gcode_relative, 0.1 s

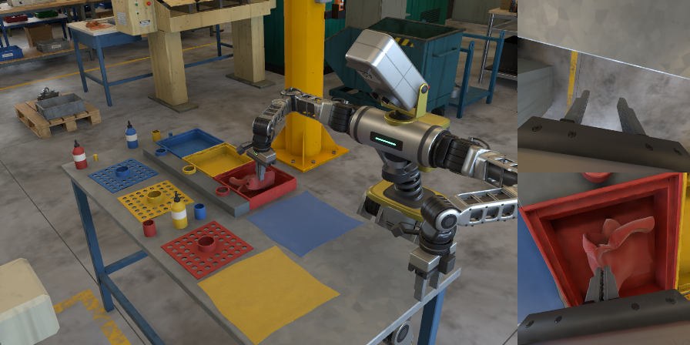R 270 -422 62, 0 -12 -99, -3 -99 12, 3. L 451 368 142, 0 0 -100, -100 3 0, 51. Base. Camera 1264 751 904, -57 -67 -47, -75 66 -4

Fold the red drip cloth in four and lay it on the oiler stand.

T1 G91 G1 X-0.8 Y5.8 Z-5.9 A-0.6 B0.0 C0.0 S4.9
